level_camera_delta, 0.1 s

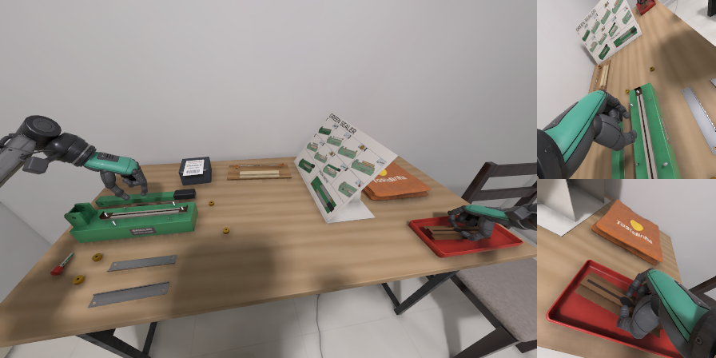R 625 466 366, -14 99 -1, -5 0 100, 9, tips 17 30 107, 18 63 109, 7 45 62, -10 43 56, -22 42 51. L -380 356 391, 0 100 0, -90 0 -43, 14, tips 15 -26 124, 15 -67 125, 6 -43 74, -10 -40 66, -21 -39 59. Base. Head -12 29. Camera 498, 2 60 80, 100 -3 0

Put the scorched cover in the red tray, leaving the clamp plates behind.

R501518497501500500491t500507496i502491495m500500500r500500500l501499500 L500500500500500500499t500500500i500500500m500500500r500500499l501500500 B500500500
